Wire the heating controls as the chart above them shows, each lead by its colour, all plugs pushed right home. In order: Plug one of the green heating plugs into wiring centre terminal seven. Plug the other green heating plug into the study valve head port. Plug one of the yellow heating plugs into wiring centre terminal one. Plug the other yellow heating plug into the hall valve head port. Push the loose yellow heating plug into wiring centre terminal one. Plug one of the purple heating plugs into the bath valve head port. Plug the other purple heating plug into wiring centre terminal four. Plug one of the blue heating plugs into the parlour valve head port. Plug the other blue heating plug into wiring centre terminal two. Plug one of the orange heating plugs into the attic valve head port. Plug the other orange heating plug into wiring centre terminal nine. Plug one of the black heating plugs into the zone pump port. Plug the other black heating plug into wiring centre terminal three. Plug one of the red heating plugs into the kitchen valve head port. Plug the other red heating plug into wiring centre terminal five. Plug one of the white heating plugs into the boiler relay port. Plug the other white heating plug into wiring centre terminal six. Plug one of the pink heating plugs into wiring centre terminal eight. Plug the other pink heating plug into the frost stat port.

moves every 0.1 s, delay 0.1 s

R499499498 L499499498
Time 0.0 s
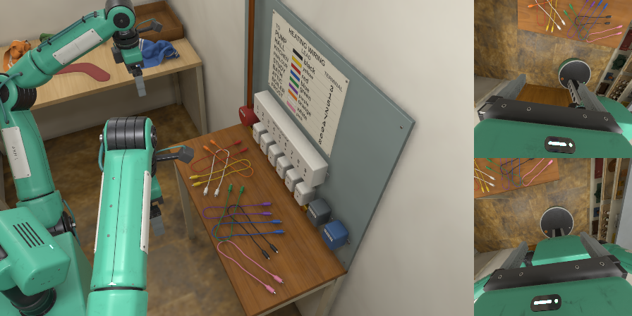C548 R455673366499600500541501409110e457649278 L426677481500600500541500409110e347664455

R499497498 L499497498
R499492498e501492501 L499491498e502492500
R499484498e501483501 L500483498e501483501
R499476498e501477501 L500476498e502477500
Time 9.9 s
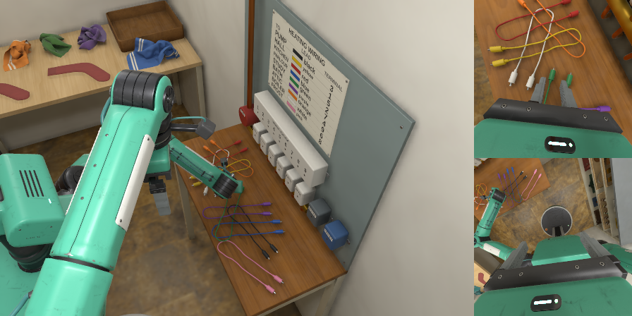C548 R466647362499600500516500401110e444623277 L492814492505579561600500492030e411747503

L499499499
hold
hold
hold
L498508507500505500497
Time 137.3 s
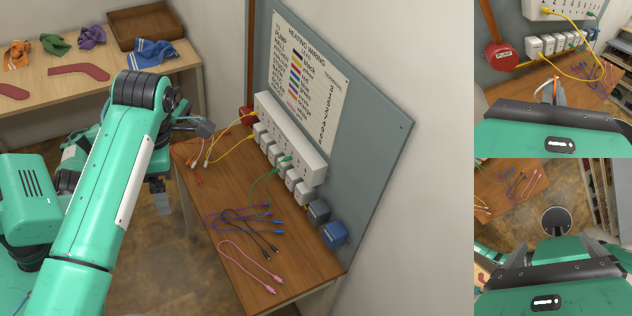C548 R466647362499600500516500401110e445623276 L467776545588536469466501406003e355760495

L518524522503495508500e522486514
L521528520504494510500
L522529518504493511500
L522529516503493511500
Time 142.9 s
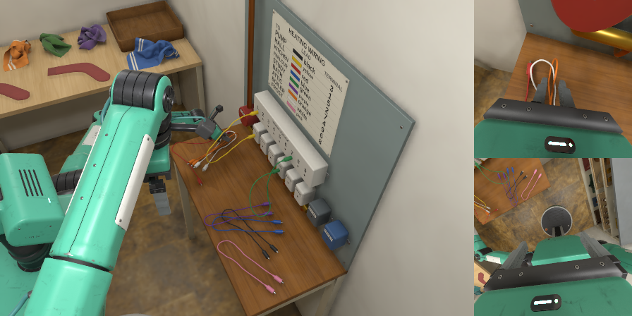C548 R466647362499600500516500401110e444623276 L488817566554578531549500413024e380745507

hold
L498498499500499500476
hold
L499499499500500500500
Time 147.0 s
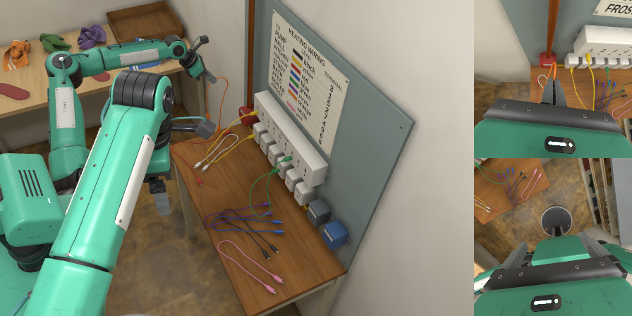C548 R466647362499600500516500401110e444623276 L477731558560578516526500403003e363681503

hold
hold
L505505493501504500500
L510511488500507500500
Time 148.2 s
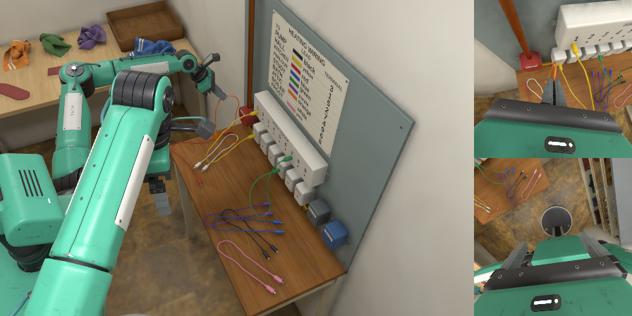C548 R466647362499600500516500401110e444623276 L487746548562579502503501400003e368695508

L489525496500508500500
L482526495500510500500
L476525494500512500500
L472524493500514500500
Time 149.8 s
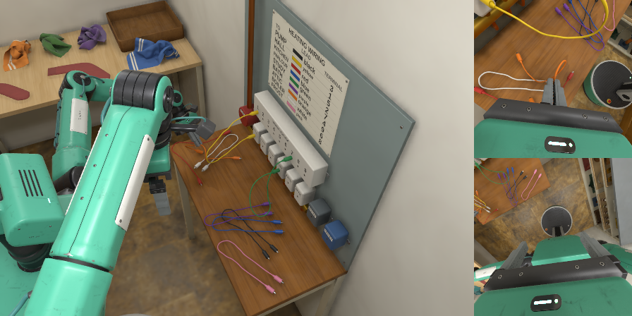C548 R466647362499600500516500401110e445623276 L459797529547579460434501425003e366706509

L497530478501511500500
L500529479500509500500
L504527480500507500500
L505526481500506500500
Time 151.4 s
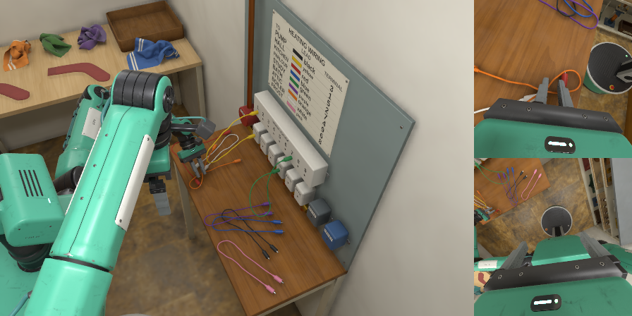C548 R466647362499600500516500401110e444623276 L461821513536579450418501443020e375719511

L494484509500496500500
L492476514501493500500
L491473516500491500500
L491473516500491500500
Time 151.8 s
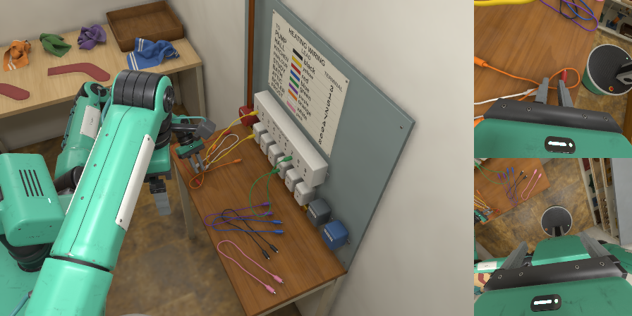C548 R466647362499600500516500401110e444623276 L459816517538579452421501438020e372715510

L491475515500492499500
L494481511500494499500
L497490505500497500500
L499497500
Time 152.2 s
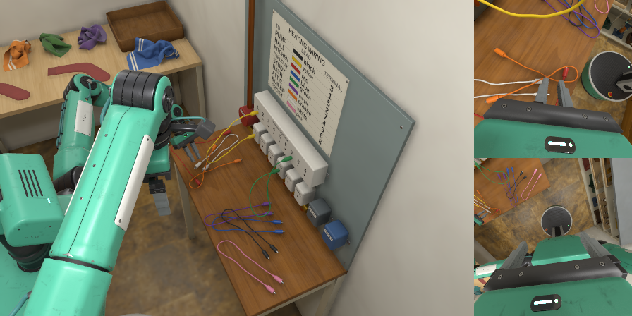C548 R466647362499600500516500401110e444623276 L456806523544579457429501429020e367707509

hold
hold
hold
L499500488500496500500
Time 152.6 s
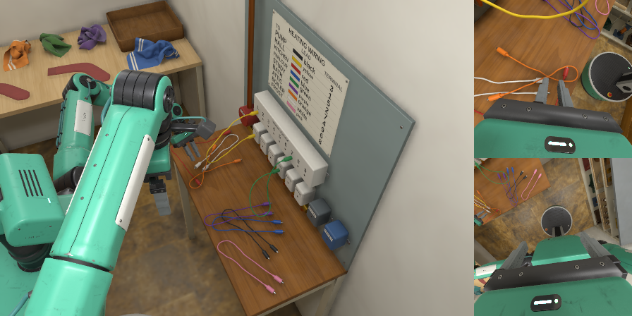C548 R466647362499600500516500401110e445623276 L456806523544579457429501429020e367707509

L499501477500491500500
L499501467500487500500
L499502463500485499500
L499502462500484499500e489490496
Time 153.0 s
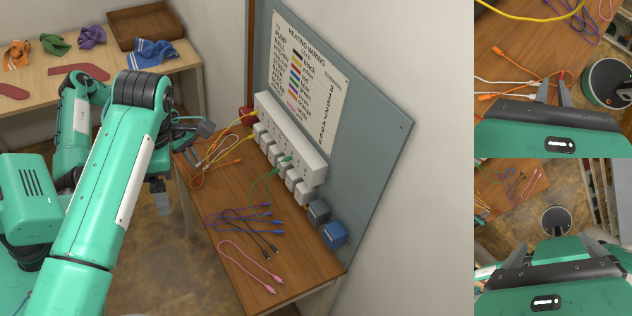C548 R466647362499600500516500401110e444623276 L456807514550579463440501420020e364701508

L499503462500484500500e488495496
L500501467500487500500e494498498
L500502472500490500510e498498499
L504501479500492500500
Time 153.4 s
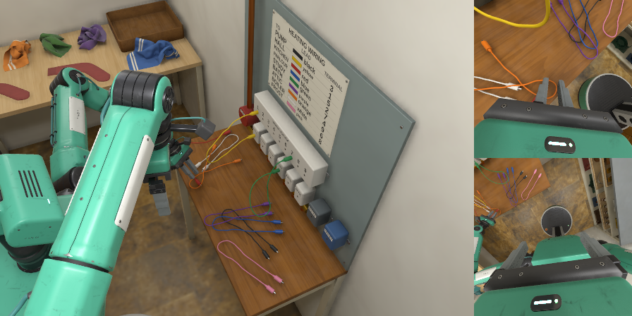C548 R466647362499600500516500401110e445623276 L456808501556579474456501410020e360699507

L508503482500493500500
L510502484500494500500
L509503484500494500500
L508502486500495500500
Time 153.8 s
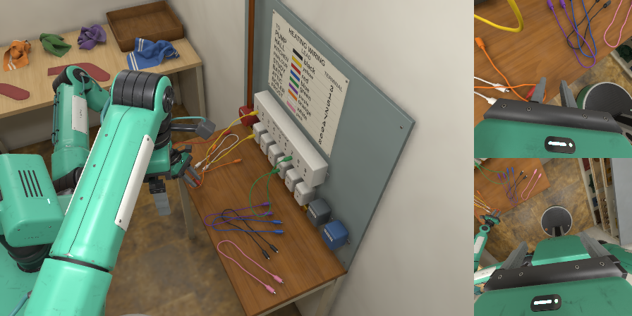C548 R466647362499600500516500401110e445623277 L459810492559579480467501406030e367697508

L507501488500496500500
L506500490500496500500
L506501489500496500500e531487501
L506501488500496500500e533488500
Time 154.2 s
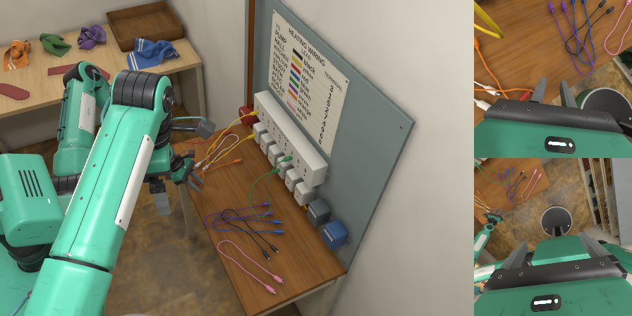C548 R466647362499600500516500401110e444623276 L462811488560579484473501404030e378692508

L506502487500496500500
L506502488500496500500
L507501487500496500500
L511501483500494499500
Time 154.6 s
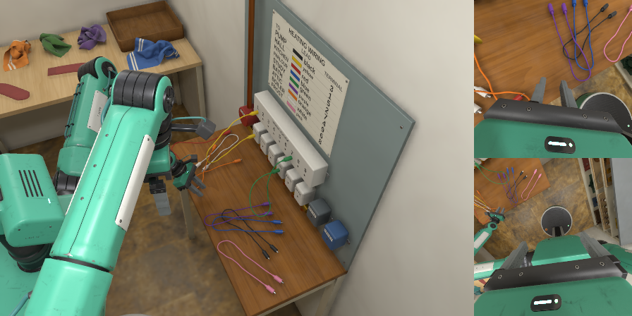C548 R466647362499600500516500401110e444623276 L466812483561579487479500402030e390688508

L515504477500492499500
L517505473500491500500
L523506469500489500500
L529506466500487500500e576502478
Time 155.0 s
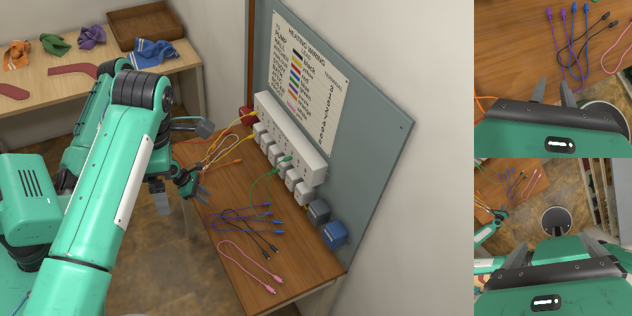C548 R466647362499600500516500401110e444623276 L472814473562578494490500400030e411688505

L535506470500489500500e577501471
L540504477500493500500e574495462
L542501489e558491463
L543498498e540491470
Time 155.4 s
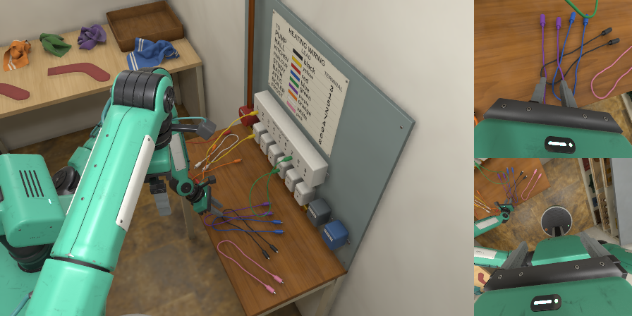C548 R466647362499600500516500401110e444623277 L488817462562578503504500400030e441687490

L541497505500502500500e523495481
L540497509500504500500e513499489
L540497509500504500500e509501493
L540497509500504500500
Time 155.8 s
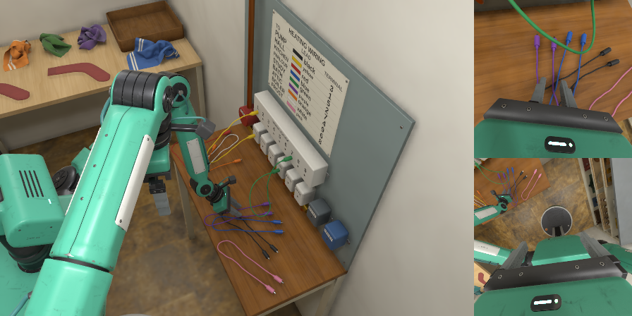C548 R466647362499600500516500401110e444622277 L504817464562578501501500400030e447685485

L538497508500504500500
L533497507501503500500e520500482
L520497504501502499500e521496479
Le512498488
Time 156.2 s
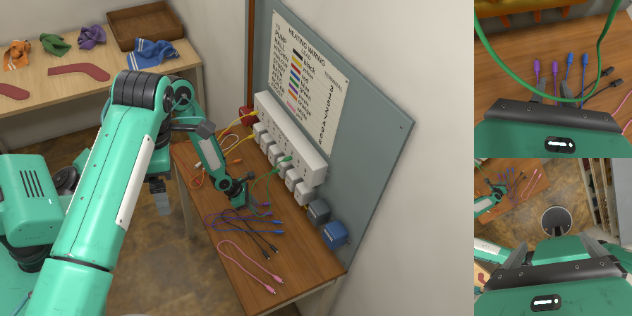C548 R466647362499600500516500401110e444623277 L521816468562578497496500400030e455686479

L499499500500500500500
hold
hold
hold
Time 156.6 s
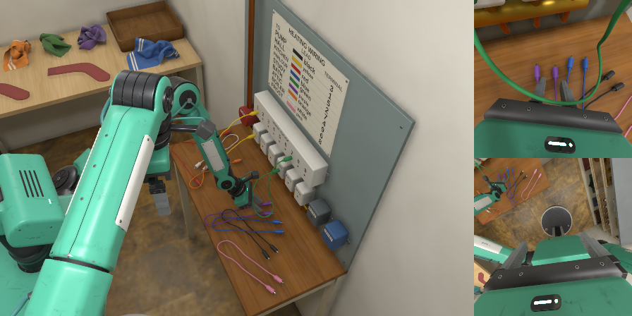C548 R466647362499600500516500401110e444622276 L522816468562578497495500400030e455686479

hold
hold
L499498499
L491498497500498500500
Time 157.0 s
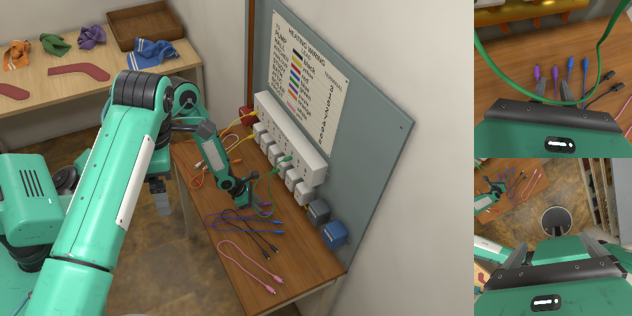C548 R466647362499600500516500401110e444622276 L522816468562578497495500400030e455686478

L476497494500496500500e498495499
L462497490501494500500e496492500
L453496488501492500500e493494504
L450494489500491500500e496491500
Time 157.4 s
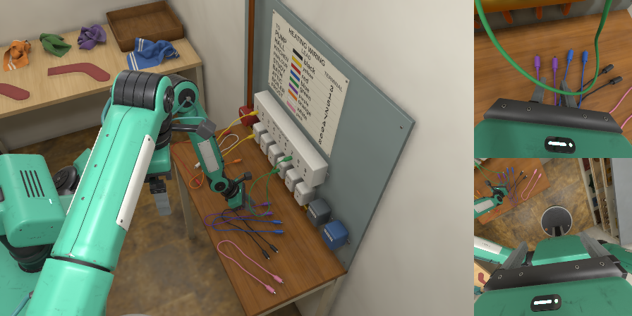C548 R466647362499600500516500401110e444623277 L511815466562578502502501400030e453682479

L449491493499492500500e496488498
L449485496499492501500e493483497
L451480499499493502500e488477499
L456478501499494503500e486476498
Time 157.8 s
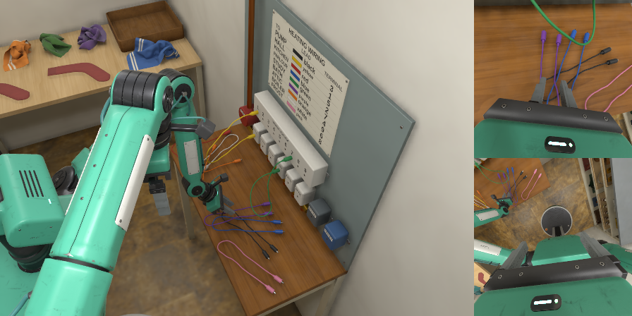C548 R466647362499600500516500401110e444623277 L492812463561579507513500401030e451678479

L462479502499494503500e486477498
L474484501500496502500
L488492500
L497498500
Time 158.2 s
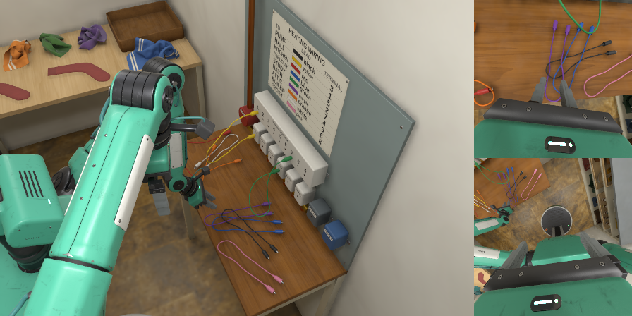C548 R466647362499600500516500401110e444623277 L476803464558581511521499402030e445668478

hold
hold
hold
hold
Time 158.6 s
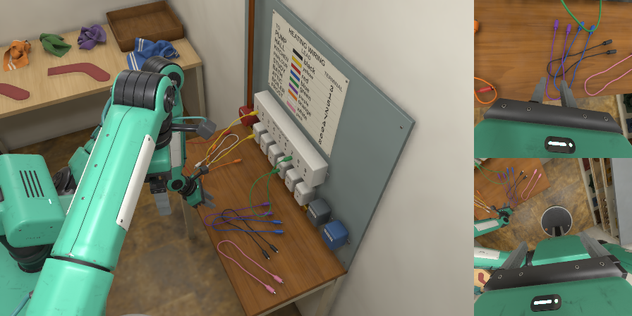C548 R466647362499600500516500401110e444623277 L476804465557581511520499402030e445668478

L499498499
L499497499499499500500
L499495499497499500500
L499493499495500500500e488494506
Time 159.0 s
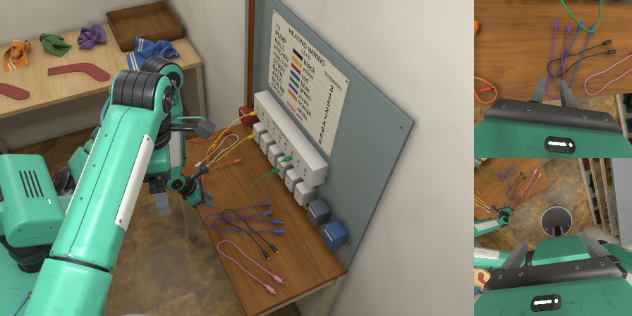C548 R466647362499600500516500401110e444623277 L476803465557581511521499402030e444668478

L498491499494500499500e485493507
L497490499493500499500e481492509
L496489498492500500500e474492512
L495487498491500500500e469491514
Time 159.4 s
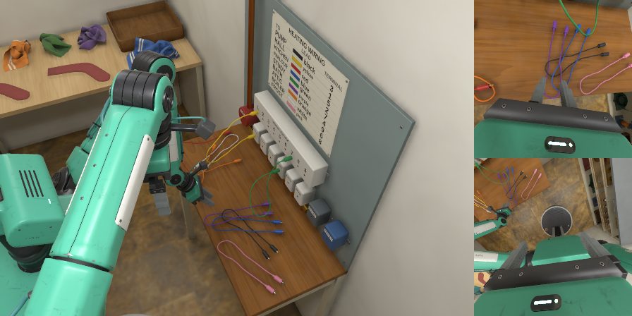C548 R466647362499600500516500401110e444623277 L475800464558581505521490403030e437665482

L494486497490501500500e466492515
L492486496489501501500e462494516
L489487495489501501500e459497517
L487488494489502502500e456500517
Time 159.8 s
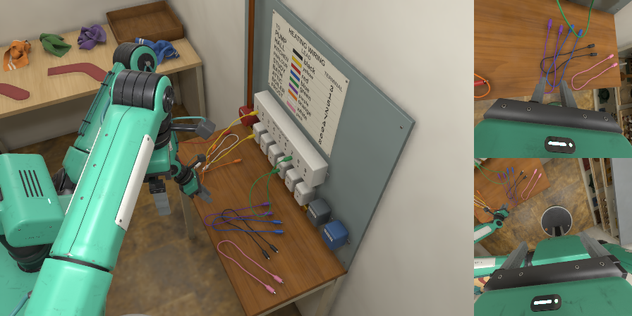C548 R466647362499600500516500401110e444623277 L473794464557582491520475405030e419661490

L485489492490503503500e454504517
L484491491490503504500e452508518
L482494491491504504500e453514517
L482497491492505505500e454519517
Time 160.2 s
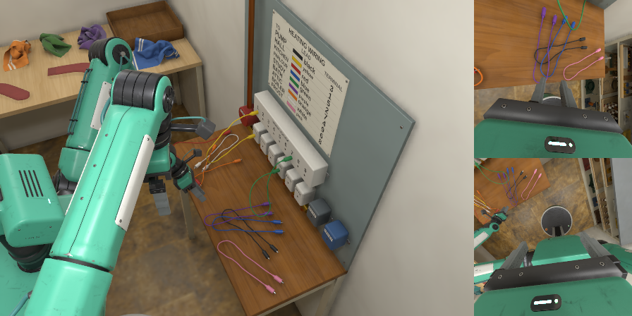C548 R466647362499600500516500401110e444623277 L467791461554581478519463409030e404662495

L482499491494505506500e455524517
L483502491496505506500e458528516
L484504490498505506500e463533514
L487507492500505506500e467537513
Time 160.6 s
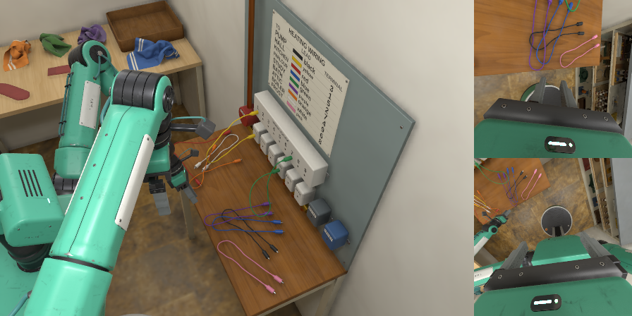C548 R466647362499600500516500401110e444623276 L459791457544583466515455412030e381674503

L491509495502504505500e473540512
L495510496504504505500e479543511
L499510497506503504500e484543510
L504509499508502503500e488543509
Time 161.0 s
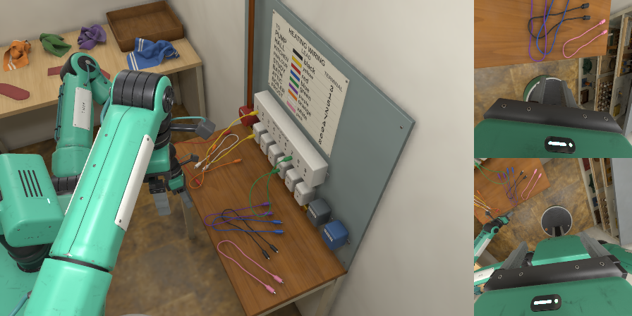C548 R466647362499600500516500401110e445623276 L456794456537587466513459410030e373687506

L508508501509501502500e495542507
L512506502510500501500e500539506
L516504503511499500500e506537505
L519501504512498498500e510535504
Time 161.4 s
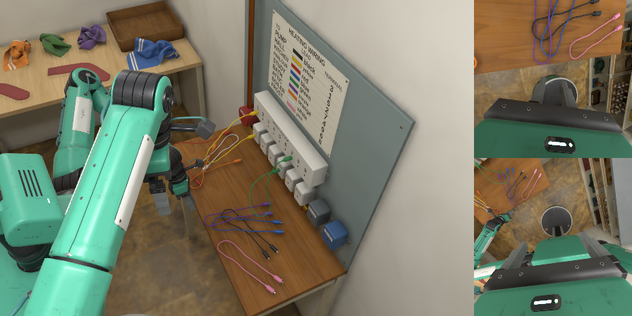C548 R466647362499600500516500401110e445623276 L460798457533592478513472405030e371707510

L521498504512497497500
L521495504511497496500
L521494504510497496500
L520492504509496496500e515521501
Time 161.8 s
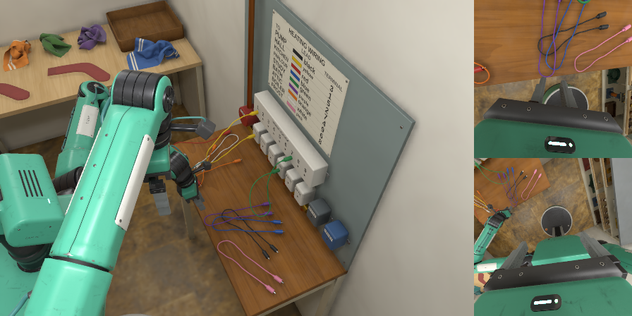C548 R466647362499600500516500401110e444623276 L468798458537593492515485402030e375716511

L519491503508496495500e515516500
L517490503507497495500e513511500
L513492501506497496500
L510493501505497497500
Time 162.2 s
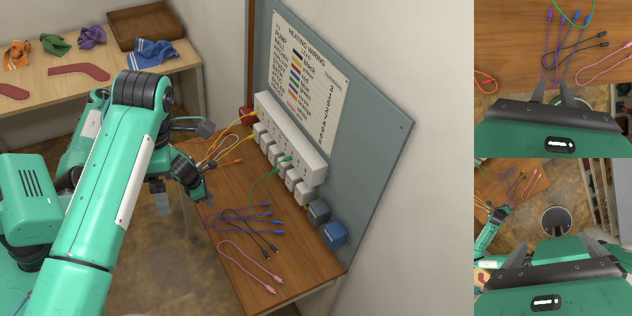C548 R466647362499600500516500401110e444623276 L477795461543590506520497402030e381724511

L507494500503498498500
L504496500502499498500
L501498499501500499500
hold
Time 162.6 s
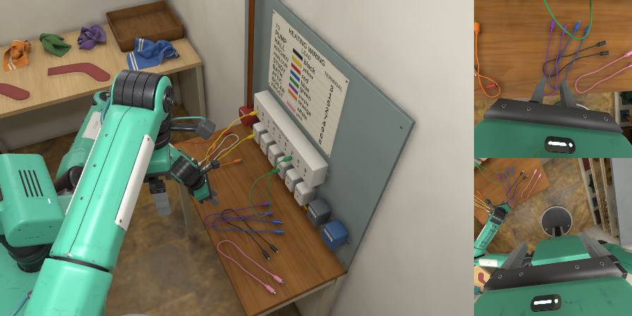C548 R466647362499600500516500401110e444623277 L480793461546588510522500403030e383726511

hold
L500501499
L506513497501502497500
L514527495501504493500
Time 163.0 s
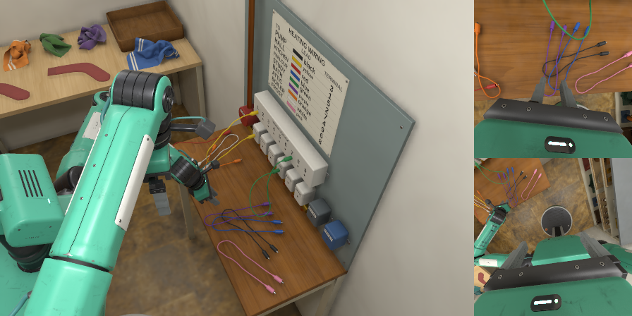C548 R466647362499600500516500401110e444623277 L480794461546588510522500402030e384727511

L520537494502506491500
L524539495502506490500
L530535498501507491500e516526494
L535527502501508493500e518522494
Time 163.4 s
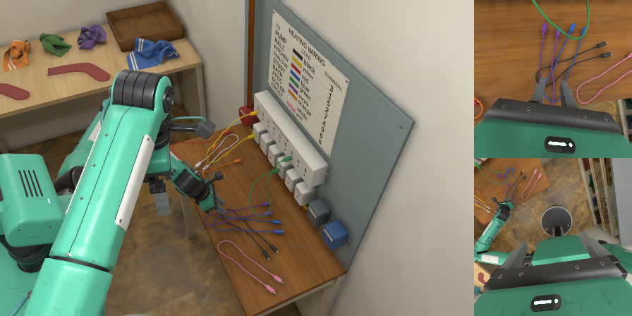C548 R466647362499600500516500401110e444623277 L488807459556582508515500401030e387736509

L539515507501507496500
L541507510501507498500
L541501512500507499500
L540499512500507499500
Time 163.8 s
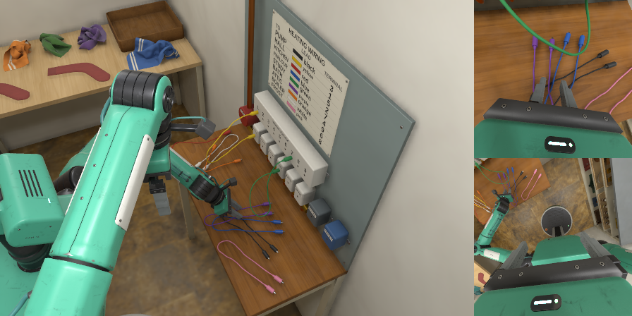C548 R466647362499600500516500401110e444623276 L504816462562579503505500400030e395744507

L536498511500506500500
L531498509500505500500
L519497505
L506498502
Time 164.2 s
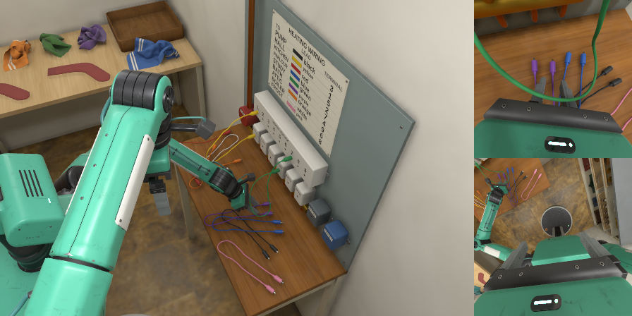C548 R466647362499600500516500401110e444623276 L520816467562579497496500400030e404747505

hold
hold
hold
hold
